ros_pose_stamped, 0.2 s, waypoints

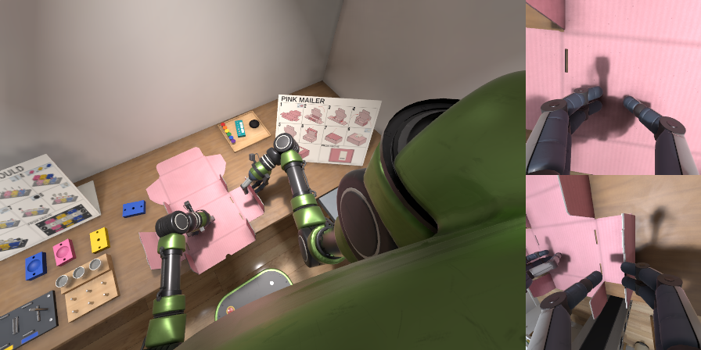R 449 -203 100, 0 37 -93, 0 -93 -37, 26, tips 0 -24 145, 12 19 146, -12 19 146. L 445 39 22, 18 9 -98, 1 -100 -9, 29, tips 0 23 145, 12 -23 146, -12 -23 147. Base. Camera 85 -35 915, 42 -26 -87, -52 -85 0
right_pose: {position: {x: 0.4495, y: -0.2033, z: 0.1002}, orientation: {x: -0.982, y: -0.002, z: 0.000, w: 0.188}}
right_gripper: {position: 0.0256}
right_thumb: {thumb_x: 0.0000, thumb_y: -0.0241, thumb_z: 0.1454}
right_index: {index_x: 0.0115, index_y: 0.0187, index_z: 0.1456}
right_middle: {middle_x: -0.0115, middle_y: 0.0185, middle_z: 0.1456}
left_pose: {position: {x: 0.4451, y: 0.0388, z: 0.0220}, orientation: {x: -0.995, y: -0.003, z: -0.092, w: 0.044}}
left_gripper: {position: 0.0287}
left_thumb: {thumb_x: 0.0000, thumb_y: 0.0227, thumb_z: 0.1451}
left_index: {index_x: 0.0115, index_y: -0.0230, index_z: 0.1463}
left_middle: {middle_x: -0.0115, middle_y: -0.0232, middle_z: 0.1470}
base: {forward: 0.0000, left: 0.0000, turn_left: 0.000}

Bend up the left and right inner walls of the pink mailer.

right_pose: {position: {x: 0.4500, y: -0.1759, z: 0.0948}, orientation: {x: -0.981, y: -0.002, z: 0.000, w: 0.193}}
right_gripper: {position: 0.0306}
right_thumb: {thumb_x: 0.0000, thumb_y: -0.0236, thumb_z: 0.1456}
right_index: {index_x: 0.0115, index_y: 0.0247, index_z: 0.1476}
right_middle: {middle_x: -0.0115, middle_y: 0.0231, middle_z: 0.1471}
left_pose: {position: {x: 0.4437, y: 0.0408, z: 0.0127}, orientation: {x: -0.995, y: -0.004, z: -0.089, w: 0.052}}
left_gripper: {position: 0.0407}
left_thumb: {thumb_x: 0.0000, thumb_y: 0.0348, thumb_z: 0.1480}
left_index: {index_x: 0.0115, index_y: -0.0227, index_z: 0.1462}
left_middle: {middle_x: -0.0115, middle_y: -0.0230, middle_z: 0.1470}
base: {forward: 0.0001, left: -0.0002, turn_left: 0.000}
